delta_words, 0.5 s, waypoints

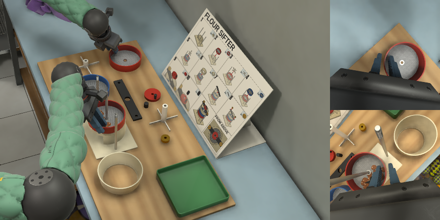R -102 1264 1088, 46 88 -9, -19 0 -98, 20. L -97 1326 1522, 24 88 40, 85 0 -52, 20. Base. Camera 1369, 6 73 68, 100 -7 0

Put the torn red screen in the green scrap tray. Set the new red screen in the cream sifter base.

R left 1 down 10 tipaway 0 close 20 L left 1 down 8 tipaway 0 close 20 B500500500
